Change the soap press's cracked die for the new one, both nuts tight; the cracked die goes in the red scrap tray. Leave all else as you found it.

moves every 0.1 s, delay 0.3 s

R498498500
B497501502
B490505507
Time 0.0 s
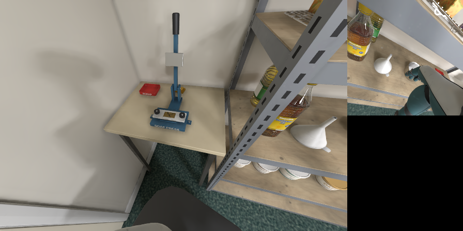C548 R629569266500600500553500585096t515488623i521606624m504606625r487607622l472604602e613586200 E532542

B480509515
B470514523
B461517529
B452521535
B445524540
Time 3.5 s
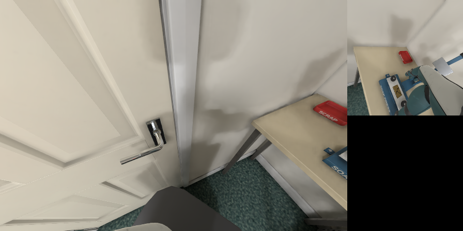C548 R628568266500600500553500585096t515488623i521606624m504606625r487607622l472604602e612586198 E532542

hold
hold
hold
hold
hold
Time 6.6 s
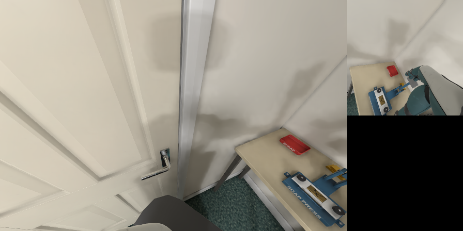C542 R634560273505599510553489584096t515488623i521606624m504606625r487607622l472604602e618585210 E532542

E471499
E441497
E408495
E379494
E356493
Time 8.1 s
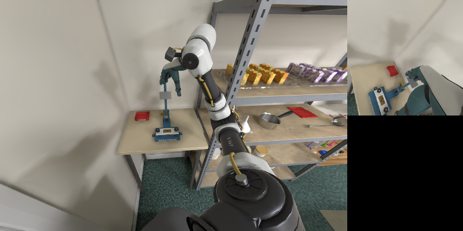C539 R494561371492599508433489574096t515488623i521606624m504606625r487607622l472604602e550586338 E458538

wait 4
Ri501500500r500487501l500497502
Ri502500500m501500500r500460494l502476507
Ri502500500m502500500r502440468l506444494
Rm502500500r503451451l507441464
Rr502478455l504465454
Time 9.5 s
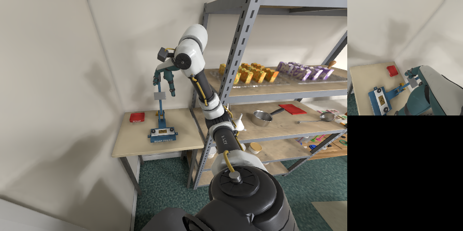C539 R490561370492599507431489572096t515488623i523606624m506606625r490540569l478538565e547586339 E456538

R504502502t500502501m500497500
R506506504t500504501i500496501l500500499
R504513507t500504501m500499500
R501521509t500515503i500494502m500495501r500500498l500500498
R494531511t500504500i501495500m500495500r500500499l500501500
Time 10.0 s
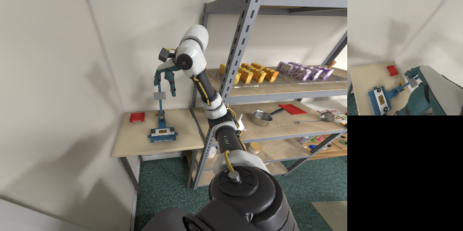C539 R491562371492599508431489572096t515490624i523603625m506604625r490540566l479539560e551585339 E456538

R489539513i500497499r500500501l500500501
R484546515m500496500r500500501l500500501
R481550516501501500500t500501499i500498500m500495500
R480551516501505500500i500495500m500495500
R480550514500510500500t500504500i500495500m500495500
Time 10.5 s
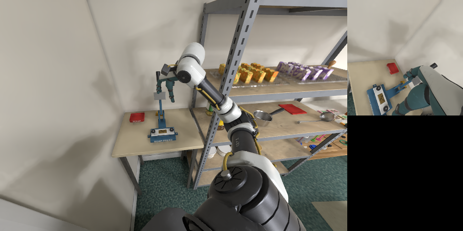C539 R490575376492599507431489572084t515498626i524596626m506598625r490540566l479539559e565584333 E456538

R481545512499517499500i500496500m500495500
R482541510499524499500t500503500i500496500m500495500
R483536508499529499500t500503500
R485535508499533499500t500503500i500497500m500497500
R485534508499534498500t500503500i500497500
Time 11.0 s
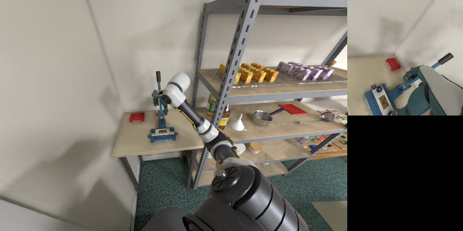C539 R482600384492599508441489580075t515501625i523591625m506591626r490540566l479539560e545611326 E456538

R485533507499535498500t500503500i500497500m500497500
R486532507499535499500t500503500i500497500
R487530507499535500500t500503500i500497500m500497500
R487529508499535500500t500503500i500497500m500497500
R488527507499535500500t500503500i500497500m500497500
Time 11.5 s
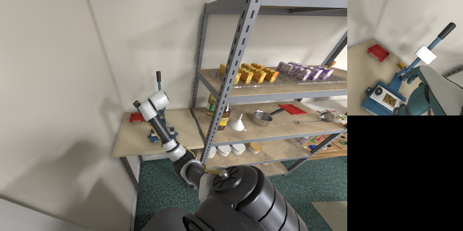C539 R475619389498600507491493599065t515505625i523586625m506586626r490540566l479539560e512625312 E456538

R489525506499534500500t500503500m500497500
R490523505499534501500t500503500i500497500m500497500
R492521504499534501500t500504500m500497500
R493518503499534501500t500504500i500497500m500497500
R495515502499534501500t500504500i500497500
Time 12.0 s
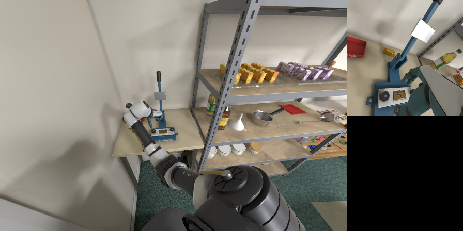C539 R469635393502600504548496587056t515510625i523581625m506581626r490540566l479539560e495621307 E456538

R496512501499533502500t500504499m500497499
R498509500499527502500t501516498i500492499m500492498r500500498l500500498
R499505499500519501500t500507499i500496499m500496499r500500499l500500499
R500502499500510501500t500498500i500501500m501502501r500500501l501500500
R500500498500504500500r500500501
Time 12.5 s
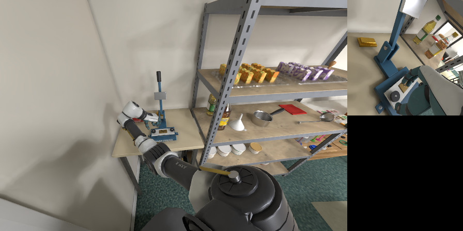C539 R465644395501600501589499546046t515516625i523577625m506577625r490540566l479539560e485607314 E456538

Rm500503501l500500501
R500498498500500500500
hold
Rm500499499
R501500499
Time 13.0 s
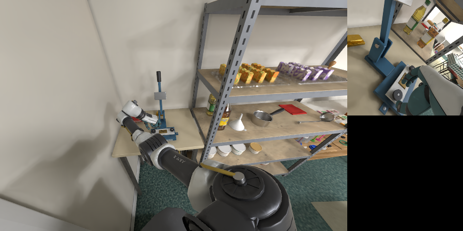C539 R465647395500600500596499529042t515518624i523576625m507576625r490540566l479539559e482600318 E456538

R501502499t500501500
R501506498t500508500i500497500m500497500r500500499l501500499
R501510497500499501500t500500501i501500500m500500501r499500500l501500500
R501513497t500507499i500496500m500497500r500500499l500500499
R501513498t500504500i500495500m500496500r500500501l500500501
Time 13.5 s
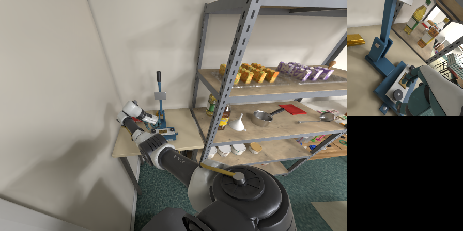C539 R465647395500600500596500529042t515518624i523576625m506575625r490540566l478539560e482600318 E456538

R500509499m500495500
R500505499t500502500i500496500m500496500
R500501498t500498500i500496500m500496500
R500500498500496500500i500496500m500495500
R500499498500486500500i500495500m500496500
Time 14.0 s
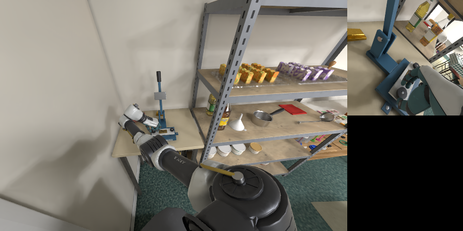C539 R466654395499600500595501530030t515525624i523570625m506570625r490540566l479539560e482602317 E456538

R500498499500475500500i500495500m501500500
R500498498500465500500t500504499i500499499m500498499r500500499l500500499
R499498498501458500500t501513498i499495498m500494498r500500497l500500498
R500499498501452500500t502521494i499491497m499490496l501500497
R500498498501446500500t501522493i498489497m499488496r500500497
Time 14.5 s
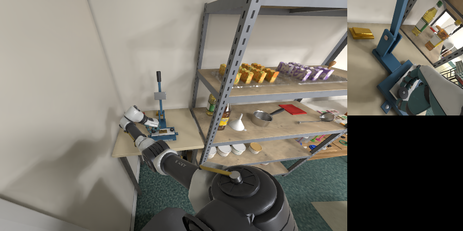C539 R466655395499600500589501546027t515523624i524565626m506566625r490540566l479539560e485609314 E456538

R500498499500442500500t500522493i498488497m500487496r500500497l501501497
R501498499500440500500i498488496m500488495r500500497
R501498499500439500500r500500497l500500498
R501498499501440501500r500500497l500500498
R501498499500441501500
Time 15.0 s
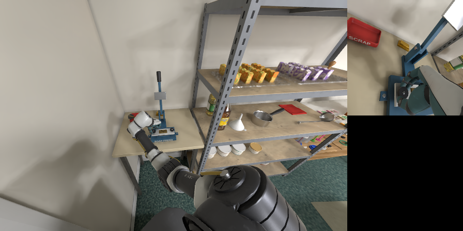C539 R465654395500600500524500597020t517528624i523563625m506564625r490540562l479539557e501626305 E456538

R501498499500442500500t499523492r500501497l500501498
R501498499500442500500
R501498500500444501500
R501498500500447501500r499501499l500501499
R501498500500452501500
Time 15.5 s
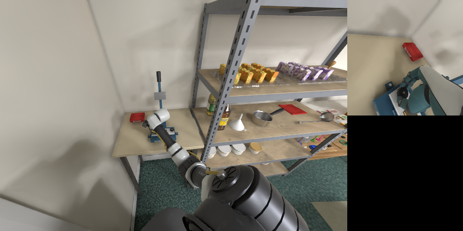C539 R465654395500600500429500571020t517528624i523562625m506563625r490540558l479540553e521627312 E456538

R501498501499456500500
R500498501499461500500i499490497r500502499l500500499
R500498501499467500500
R500498500500473500500t497522493
R500498499500482500500
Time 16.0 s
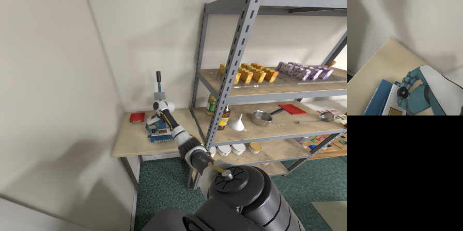C539 R465655395500600501400500491020t517528624i523563625m506564625r490542557l478542552e518613327 E456538

hold
hold
hold
R500498500500508500500t497513496i499493498m500493497
R500498500500517500500t500502500i500499500m500499500
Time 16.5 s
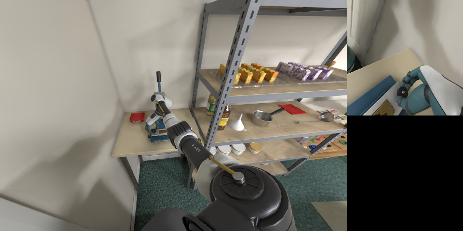C539 R465655395499600500412500453020t518529624i524563625m506564625r490543556l478541551e507597334 E456538

R500498500500527500500t500498500i500502500m500501500
R500498500499533500500t500496500i500504500m500503500
R500498498499537500500t499495500i499506500m500506500r500499501l500499501
R500498498499542500500t498495500i499506500r500499502
R500498497499548500500t498498500i499504500r500498506l501498505
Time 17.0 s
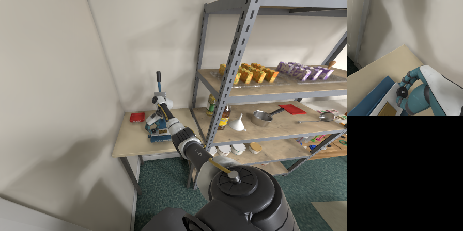C539 R465654395500600501404500471023t518527624i525565625m506566625r490543556l478541551e513606330 E456538

R499498497500553500500r500499504l501499504
R499498498500555500500r500499507
R499498498500556500500r500499505l500500502
R499498499500557500500i500499500r500499503
R499499499500558499500r500500501l500500502
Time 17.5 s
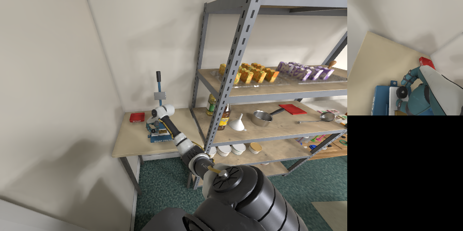C539 R465654395500600500411500545035t516522624i524572625m506571625r490541561l478539555e524623317 E456538

R499499499500558499500r500500501
R499499499500558499500l501500502
R500499499499559499500
R500498499499559499500t499504500i500495500m500495500
R499497498499558499500l500500501
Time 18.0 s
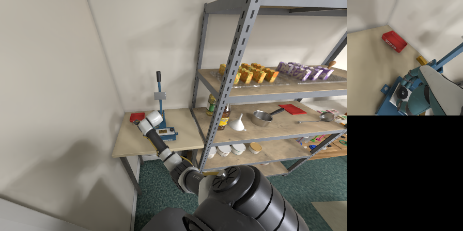C539 R465654395499600500487500599034t516522624i524571625m506571625r490540566l478539558e509629305 E456538

R499497498499553498500i500495500m500495500
R500497498500546499500t500503500i500495500m500495500
R501497498500528499500t500503501i500495500m500499500
R501498498500501500500t501499500i500497500
R500498498500477500500t501505499i499498499m500496498r500500499l500500499
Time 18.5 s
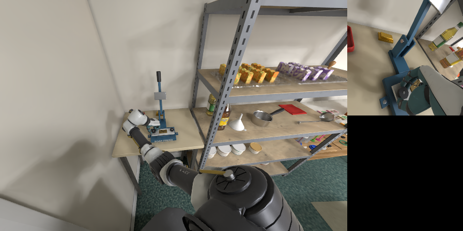C539 R465654395499600500575501566026t515525624i524566625m506567626r490540566l479539559e490616310 E456538

R500499498500460500500t502511497i499495498m500493497r500500497l500500497
R500498498500450500500t501516496i499493497m500492497l501500497
R500498499500445500500t500513497i499493498m500494498r500500497
R500498499501443500500t499510498i499494499m499495499r500500497l501501498
R500498499501442500500r500500497l501501498
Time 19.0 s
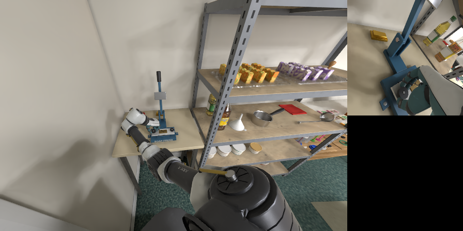C539 R465654395499600500572501570023t516526624i524564626m506565625r490540565l478539558e490617309 E456538

R500498499501442500500t499511497i499494498r500500497l500500498
R500498499500442500500t499513496i499493498m500495498r500500497l500500498
R500498499500442501500t499515496m500495498l500500498
R501498499500442501500i499493498r500501498l500501498
R501498499500442501500r500501498l500501498
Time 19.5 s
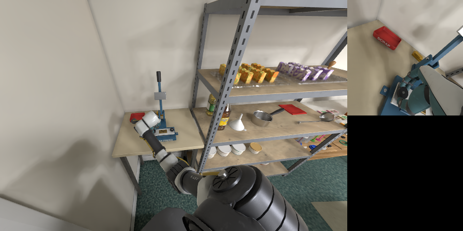C539 R465654395500600500483500599022t516526624i524564626m506564625r490540560l479540555e510629305 E456538

R500498499500444500500
R500498500499446501500
R500497500499451501500r499501499l500501499
R501498500499455501500
R500498500500461500500
